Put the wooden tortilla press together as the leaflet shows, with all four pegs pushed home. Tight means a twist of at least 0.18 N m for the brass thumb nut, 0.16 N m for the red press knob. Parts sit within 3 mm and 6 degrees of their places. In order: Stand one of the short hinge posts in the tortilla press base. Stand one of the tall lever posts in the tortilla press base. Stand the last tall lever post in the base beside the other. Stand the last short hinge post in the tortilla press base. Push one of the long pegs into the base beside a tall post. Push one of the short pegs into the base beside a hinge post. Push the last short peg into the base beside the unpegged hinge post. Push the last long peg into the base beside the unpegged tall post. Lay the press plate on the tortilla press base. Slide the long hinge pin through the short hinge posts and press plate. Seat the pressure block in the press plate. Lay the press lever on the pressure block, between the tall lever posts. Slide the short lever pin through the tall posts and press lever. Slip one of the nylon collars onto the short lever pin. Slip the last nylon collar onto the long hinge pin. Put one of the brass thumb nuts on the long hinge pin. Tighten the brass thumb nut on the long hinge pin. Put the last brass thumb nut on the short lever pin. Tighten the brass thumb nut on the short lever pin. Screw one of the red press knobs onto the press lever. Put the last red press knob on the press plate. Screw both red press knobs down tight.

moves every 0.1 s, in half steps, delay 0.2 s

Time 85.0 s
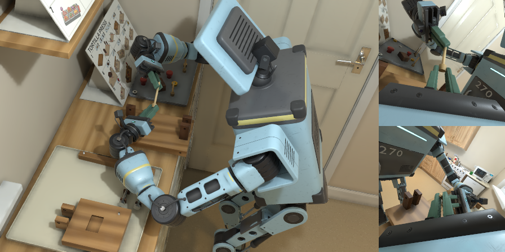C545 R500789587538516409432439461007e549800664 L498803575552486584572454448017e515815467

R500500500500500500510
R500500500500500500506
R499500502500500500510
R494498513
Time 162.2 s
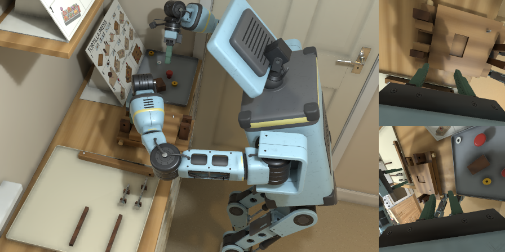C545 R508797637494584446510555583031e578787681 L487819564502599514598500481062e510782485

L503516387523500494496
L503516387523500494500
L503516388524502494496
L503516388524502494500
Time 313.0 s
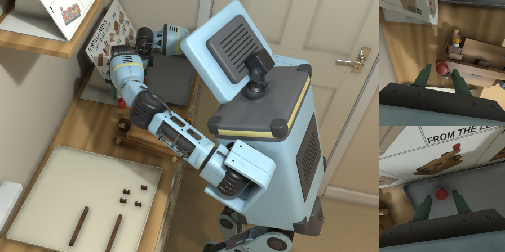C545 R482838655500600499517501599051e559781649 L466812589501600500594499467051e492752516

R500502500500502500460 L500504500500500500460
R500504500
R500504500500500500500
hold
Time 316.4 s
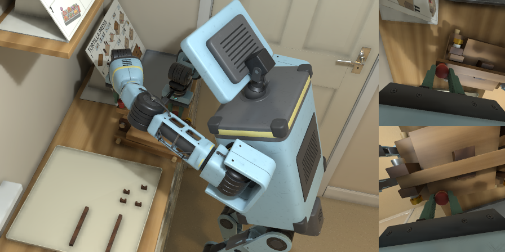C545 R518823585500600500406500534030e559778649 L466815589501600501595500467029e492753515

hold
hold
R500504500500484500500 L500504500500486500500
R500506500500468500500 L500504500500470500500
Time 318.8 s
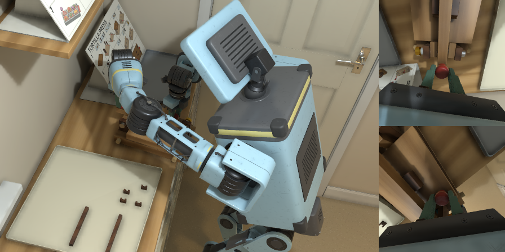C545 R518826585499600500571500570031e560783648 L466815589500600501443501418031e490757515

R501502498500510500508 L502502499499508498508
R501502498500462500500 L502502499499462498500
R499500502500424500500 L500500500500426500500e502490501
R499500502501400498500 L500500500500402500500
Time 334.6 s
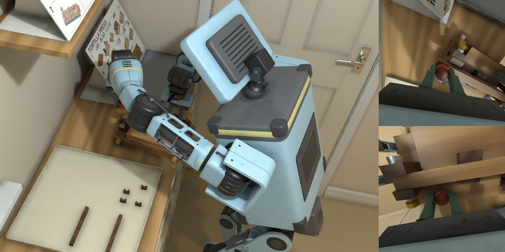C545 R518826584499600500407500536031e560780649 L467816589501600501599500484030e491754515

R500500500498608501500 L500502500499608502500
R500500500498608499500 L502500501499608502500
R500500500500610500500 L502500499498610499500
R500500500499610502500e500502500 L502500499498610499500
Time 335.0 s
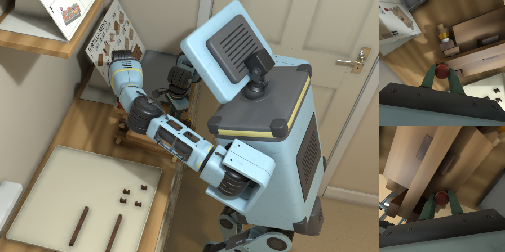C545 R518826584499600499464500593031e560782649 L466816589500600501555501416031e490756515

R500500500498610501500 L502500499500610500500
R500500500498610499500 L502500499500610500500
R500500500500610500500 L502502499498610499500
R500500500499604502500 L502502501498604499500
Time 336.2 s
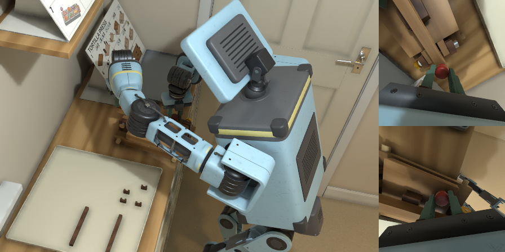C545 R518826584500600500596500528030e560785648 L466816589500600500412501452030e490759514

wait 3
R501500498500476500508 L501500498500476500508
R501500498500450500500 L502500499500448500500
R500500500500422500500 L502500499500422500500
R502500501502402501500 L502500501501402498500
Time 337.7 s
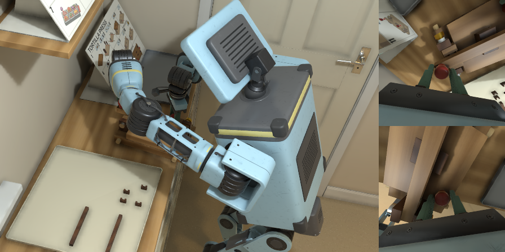C545 R518827584499600500459500591038e560782648 L467816588501600500560500420038e490758515

R500500500502390501500 L500500500502390501500
R500500500501392498500 L500498500502392501500
R500500500501392498500 L500500500501390498500
R500500500502390501500 L500500500501390498500
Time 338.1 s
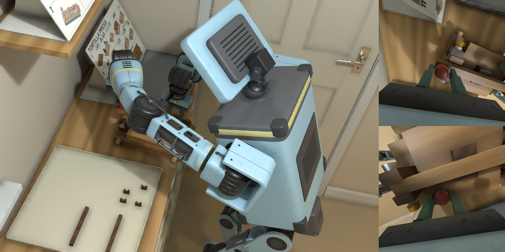C545 R518826584499600500405499530038e560780649 L467816589500600500600500491038e491756515

R500500500502390501500 L500500500500392500500
R500500500501390498500 L500500500500392500500
R500500500501392498500e499488502 L500500500500392500500e505486504
R500500500502392501500 L500500500500390500500
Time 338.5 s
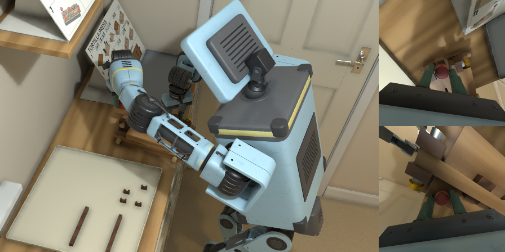C545 R518826584499600500414499449038e560779649 L467816588501600500573499568038e491755515

R500500500502390501500 L502500501500390500500
R500500500502390499500 L502500501500390500500
R500500500502392499500 L500500500500390500500
R500500500501396498500 L498500499501396498500
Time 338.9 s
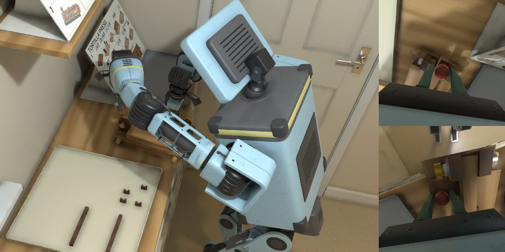C545 R518827584499600500480500402038e560777649 L467816589500600500499500600038e492752515

R500500500501414498500 L498500499500414500500
R500500500500442500490 L500500500500442500490
R500500500500490500500 L502500501500490500500
R500500500500538500500 L501500498500538500500
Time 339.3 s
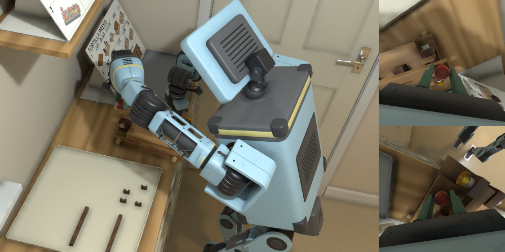C545 R518826584500600500549500413038e560777649 L467816588500600500434500575037e492751516

R500500500500576500500e500498500 L501500498500576500500
R500500500499598502500 L500500500500598500497
R500500500499608502500 L500500500500608500500
R500500500498610501500 L500500500500610500500
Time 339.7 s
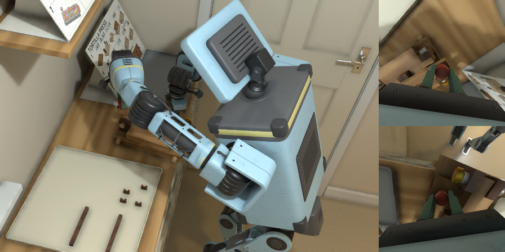C545 R518826584500600500515500401031e559777649 L467816588501600501464500593031e492751516

R500500500498610499500 L500500500500610500500
R500500500498608499500e500500500 L500500500499608502500
R500500500498608501500 L500500500499608502500
R500500500499610502500 L500500500500610500500
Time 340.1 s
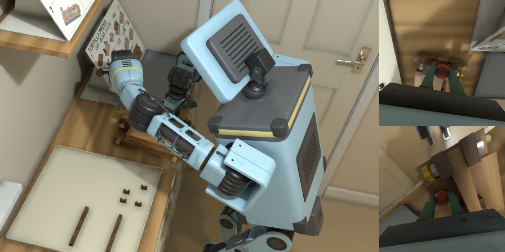C545 R518827584500600500445500417031e560778649 L467816588501600501536499593031e491754515

R500500500499610502500 L500500500500610500500e499500502
R500500500498610501500 L500500500500610500500
R500500500498608501500 L500500500499610502500
R500500500498608499500e500502500 L500500500499610502500
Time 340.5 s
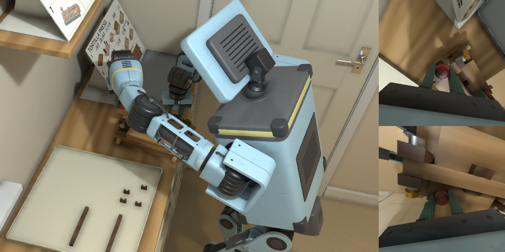C545 R518827584499600500400499495031e559779649 L467816588501600501597499526031e491755515

R500500500500610500500 L500500500500608500500
R500500500499610502500 L501500498500608500500
R500500500499608502500 L502500501500610500500
R500500500499610502500 L502500501500610500500
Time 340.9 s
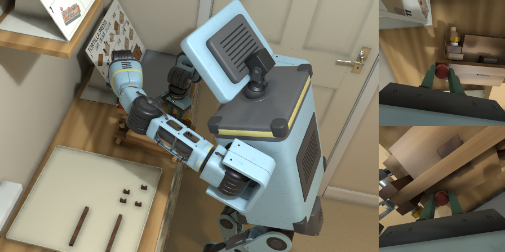C545 R518827584500600500430500571031e559780649 L466816589501600501584500446031e490756515

R500500500498610501500 L502500501500608500500
R500500500498608501500e502504501 L502500499499610502500
R500500500498610499500 L502500499499610502500
R500500500500610500500 L502500501498610499500
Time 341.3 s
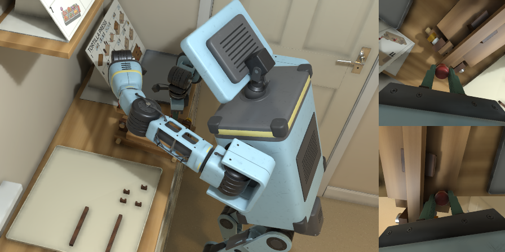C545 R518827584499600500506500600031e560783648 L466816589501600501516501401031e490758514

R500500500499608502500 L502500501498610499500
R500500500498606501500 L502500499500604500500
R500500500498586499500 L501500498500586500500
R500500500500562500500e500500500 L501500498498562499500
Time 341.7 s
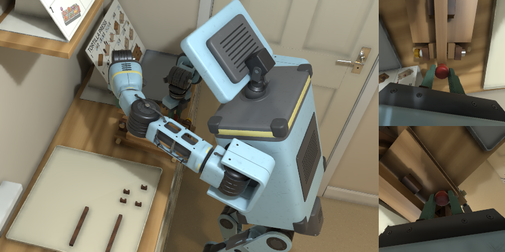C545 R518827584499600500578501563031e560784648 L467816589500600501437501422031e490759515

R500500500499534502500 L502500501498532499500
L502500501500510500500
hold
hold
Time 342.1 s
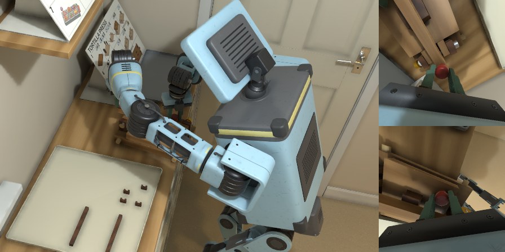C545 R518827584499600500596501528031e560785648 L467816589501600500413501451031e490760515

R500500500500476500508 L502500501500476500508
R500500500500450500500 L502500501500450500500
R500500500502424499500 L500500500500422500500
R500500500502402499500 L498500499500400500500e502488501
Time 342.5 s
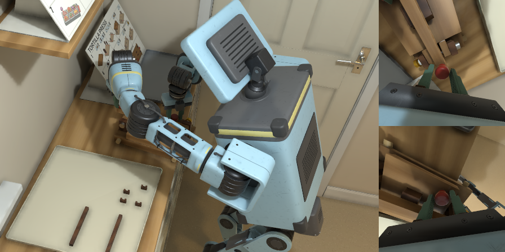C545 R518827584499600500592501540039e560785648 L467816589501600501419501441039e490760514

R500500500500392500500 L498500499500392500500
R502500501500392500500 L500498500500392500500
R500500500502392501500 L500498500500392500500
R501500498502392499500 L500500500501390498500
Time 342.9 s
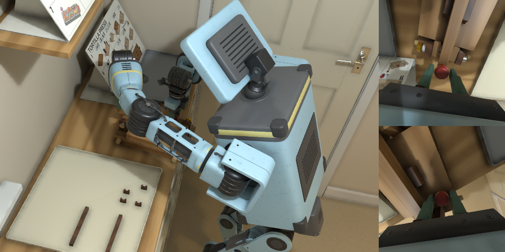C545 R518827584499600500540501592039e560784648 L467816588500600500481500402039e490758515

R501500498502392499500e499486502 L500502500502390499500
R500500500500392500500 L500500500500392500500
R499500502500390500500 L501500498500392500500
R500500500501390498500 L500500500500390500500
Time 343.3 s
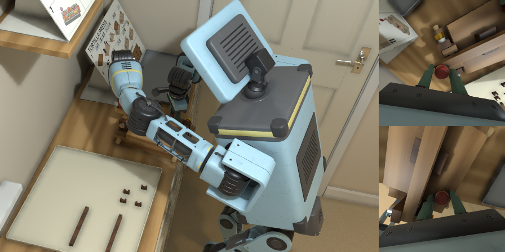C545 R518827584499600500470499595039e559782648 L467816589501600501551500414039e490757515

R500500500502392499500 L498500499500390500500
R500500500502392501500 L500500500500390500500
R500500500500392500500 L502500501500392500500
R500500500501392498500 L502498501500392500500e504486501
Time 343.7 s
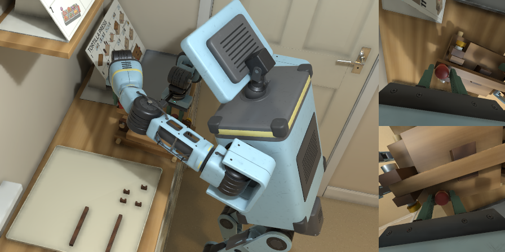C545 R518827584499600500405499532039e560780649 L466816588501600500600499491039e490756515

R500500500502392499500e498488501 L500500500500390500500
R500500500502390501500 L498500499500390500500
R500500500500390500500 L500500500502392501500
R500500500501392498500 L500500500500392500500
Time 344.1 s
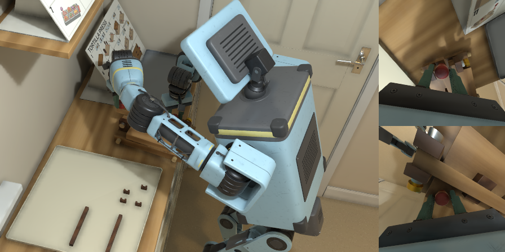C545 R518827584499600500413499451039e559779649 L467816588501600500573499568039e491754515

R500500500502392499500 L500500500501390498500
R500500500502392501500 L500500500500390500500
R500500500502392501500 L500500500500390500500
R500500500502396499500 L500498500500396500500
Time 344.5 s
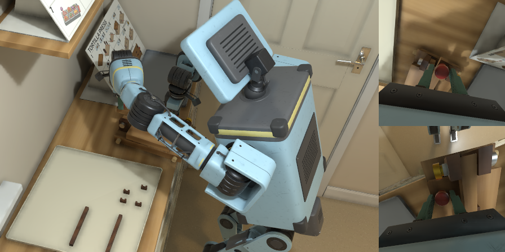C545 R518827584499600500478500403039e560778649 L467816588501600501498499600039e491753515

R500500500501414498500e498488499 L500500500500414500500
R500500500500442500488 L500500500500442500488
R500500500500490500500 L500500500500490500500
R500500500500538500500 L500500500500538500500
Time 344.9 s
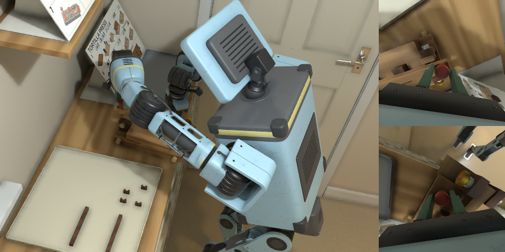C545 R518827584499600500546500411036e559776649 L467816589500600500434500575039e492751516

R500500500500576500500 L501500498500576500500e498500499
R500500500500598500496 L501500498500598500500
R500500500498606501500 L500500500500608500496
R500500500498608501500 L500500500500610500500
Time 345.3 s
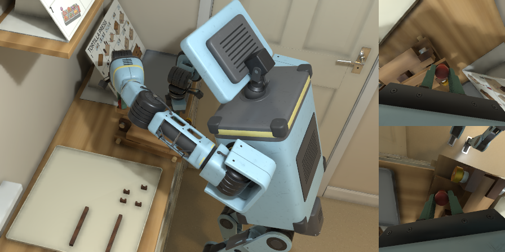C545 R518827584500600500512500401031e559776649 L467816588500600501464500593030e492751516

R500500500498610501500 L500500500500610500500
R500500500498610501500e502502501 L500500500500610500500
R500500500498608501500 L500500500499608502500
R500500500498608501500 L500500500499608502500
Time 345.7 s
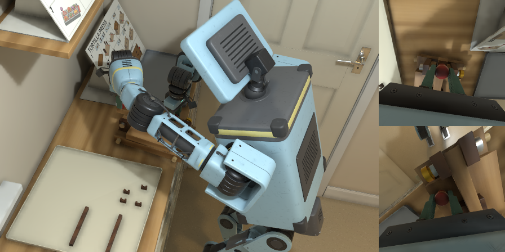C545 R518827584499600500435500424031e559778649 L467816588501600501546499589030e491753515

R500500500498608501500 L500500500500610500500
R500500500499608502500 L500500500500610500500
R500500500499610502500e500502500 L500500500499610502500
R500500500499610502500 L500500500499610502500
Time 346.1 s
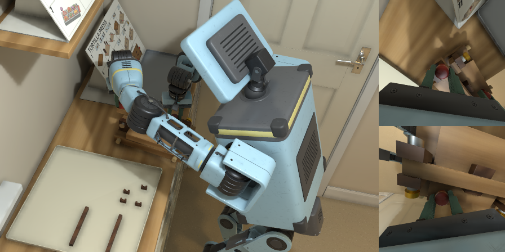C545 R518827584500600500400500497031e560779649 L467816589501600501597499526030e491755515

R500500500498608501500 L500500500499608502500
R500500500498610501500 L500500500499610502500
R500500500500610500500 L500500500500610500500
R500500500500610500500e499502498 L500500500500610500500e500500500
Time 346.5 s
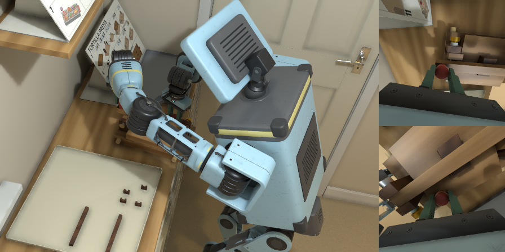C545 R518827584499600500423500564031e560781649 L467816589501600501589500455030e490757515

R500500500499610502500 L502500499500610500500
R500500500498610501500 L502500499500610500500
R500500500498610499500 L501502498498610499500
R500500500500610500500 L500500500498612501500
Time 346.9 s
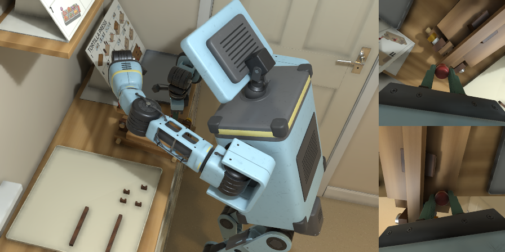C545 R518827584499600500506500600031e560782648 L467816589501600501516501401031e490758514

R500500500500612500504e500504500 L500500500499612502500
R500500500498606501500 L502500499500606500500
R500500500499588502500 L501500498500588500500
R500502500500564500500 L500500500500564500500
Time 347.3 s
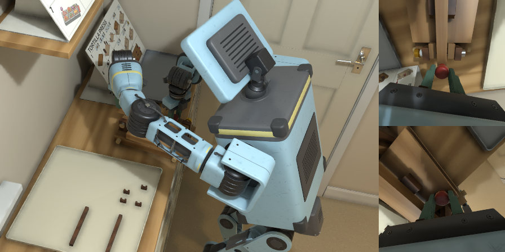C545 R518827584499600500577501563031e560784648 L467816589501600501438501421031e490759515

R500502500500534500500 L500500500500534500500
R500500500500512500500 L500500500500512500500
hold
hold
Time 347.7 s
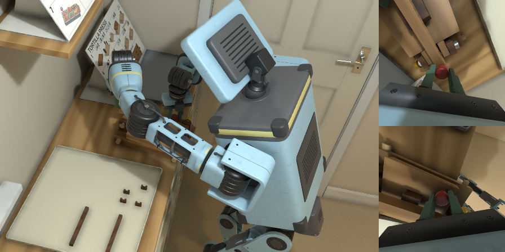C545 R518827584499600500596501529030e560785648 L467816588501600501413501451030e490760514

R501500504500502500490
R504500507
hold
hold
hold
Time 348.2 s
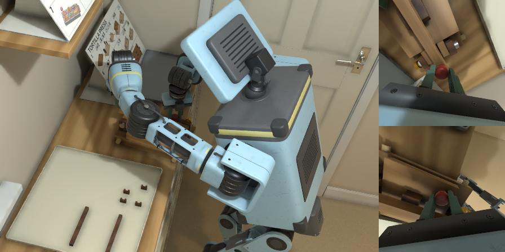C545 R518827585499600500596501529030e560786648 L467816588501600501413501451030e490760514

hold
hold
R500500500500500500500
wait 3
L499500502500502500510
L499500502500502500508
hold
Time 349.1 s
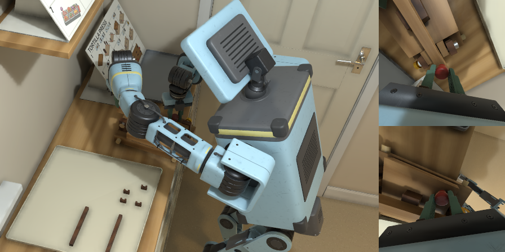C545 R518827585499600500596501529030e560786648 L467816588501600501413501451032e489760514

hold
R500500500500500500510 L501490498500500500506
R500500500500500500504 L502466494
R501492502500500500510 L501442482500500500506
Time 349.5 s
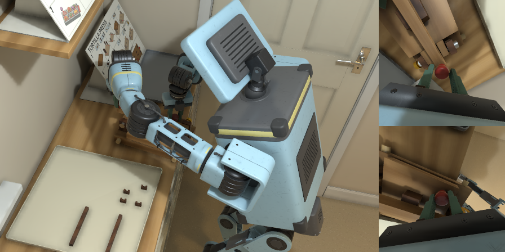C545 R518827585499600500596501529030e560786648 L467816589501600501412501452038e490760514

R503472503e498466506 L503432453
R512452510500500500508e506444516 L506430429500500500506
R533434524e527428530 L508432413
R555426541501502498507e550432543 L508440413498500499504
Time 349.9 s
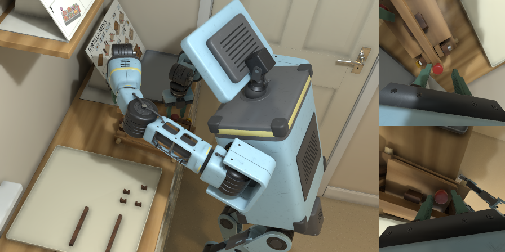C545 R519822586499600500596501529049e560782649 L467803582500600501412501452056e487754509

R570428553e568450546 L508452429
R574436554500500500504e573466542 L506468450
R562448547e567472534 L503484476
R543464533e554472524
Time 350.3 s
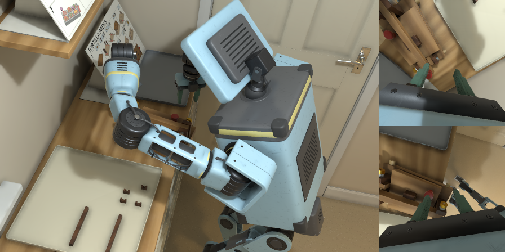C545 R532807595499600500596501528060e570769657 L468791565500600501412500452060e482746490

R522482517e530482513
hold
hold
hold
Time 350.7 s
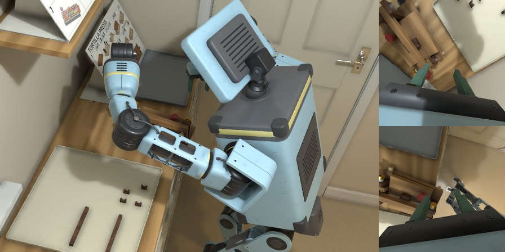C545 R540800600499600500596501528060e582763663 L469790563501600500412501452060e482745487

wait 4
L501500498
hold
hold
hold
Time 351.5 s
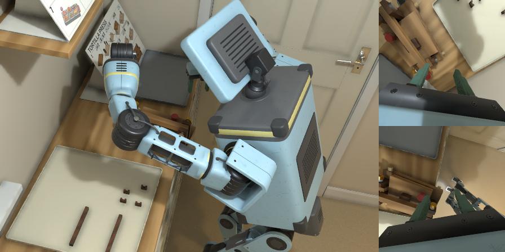C545 R539800600499600500596501529060e582763663 L469790563501600500412501452060e482745487

hold
hold
hold
hold
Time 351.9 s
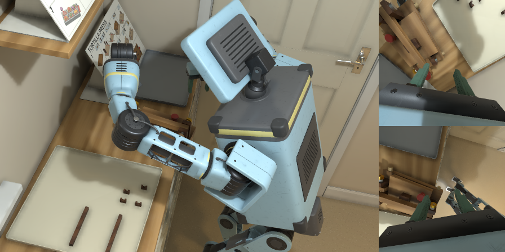C545 R539801600499600500596501528060e582763663 L469790563501600500412501452060e482745487

hold
hold
hold
hold
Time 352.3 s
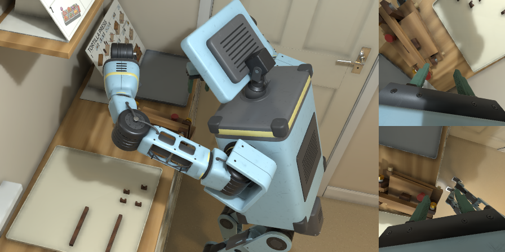C545 R539800600499600500596501529060e582763663 L469790563501600500412501452060e482745487

done
